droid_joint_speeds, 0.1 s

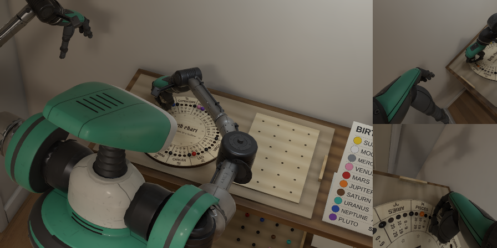R joints 94 -2 -87 57 90 -51 -11, 575 188 40, 0 1 -100, 39 92 1, 1, tips 18 34 107, 19 56 108, 7 44 67, -10 42 59, -22 40 53. L joints 100 93 -53 116 91 -88 23, 431 397 286, 0 1 -100, -100 0 0, 96, tips 15 12 123, 21 -106 124, 4 -106 125, -13 -107 122, -28 -104 102. Torso joints 190. Base. Camera -614 -561 1414, 61 33 -72, 53 -85 5

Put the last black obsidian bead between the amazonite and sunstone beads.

[-0.08, -0.03, -0.01, -0.08, -0.02, 0.05, -0.07, 1.00, 0.000, 0.000, 0.000, 0.000, 0.000, 0.000, 0.000, 0.000, 0.000, 0.000, 0.000, 0.000, 0.000, 0.000, 0.000, 0.00, 0.00, 0.00, 0.00, 0.00, 0.00, 0.00, 0.00, 0.000, 0.000, 0.000, 0.000, 0.000, 0.000, 0.000, 0.000, 0.000, 0.000, 0.000, 0.000, 0.000, 0.000, 0.000, 0.000, 0.000, 0.000, 0.00]
